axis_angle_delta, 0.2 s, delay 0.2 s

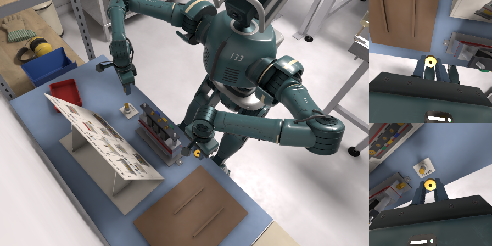R 406 -229 121, 1 0 -100, -28 -96 -1, 25. L 397 185 152, 0 1 -100, -5 -100 -1, 25. Base. Camera 759 438 984, -41 -38 -83, -74 67 6

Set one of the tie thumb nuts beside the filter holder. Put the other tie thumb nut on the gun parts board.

right position: -0.4 -5.8 -7.1; rotation: -0.01 0.02 -1.00 5.9; gripper: 2.0
left position: -0.7 3.3 -8.8; rotation: 0.00 0.01 -1.00 22.9; gripper: 2.0
